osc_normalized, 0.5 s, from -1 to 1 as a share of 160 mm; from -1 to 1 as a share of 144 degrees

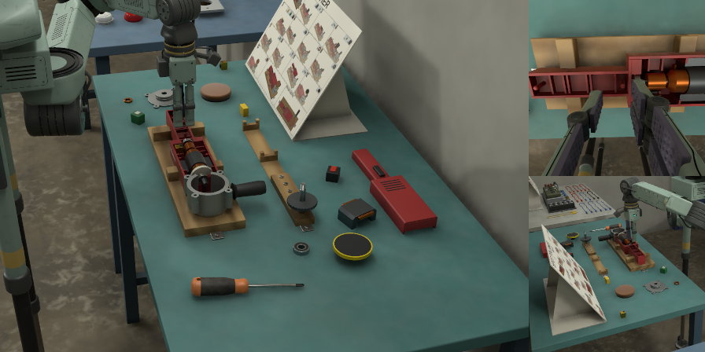R 490 16 118, 0 -1 -100, -3 -100 1, 31. Base. Camera 178 -1494 974, 26 79 -55, 95 -30 3

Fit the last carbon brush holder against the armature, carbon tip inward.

[0.320, 0.635, -0.046, 0.001, 0.002, 0.000, 0.47, 0.000, 0.000, 0.000]
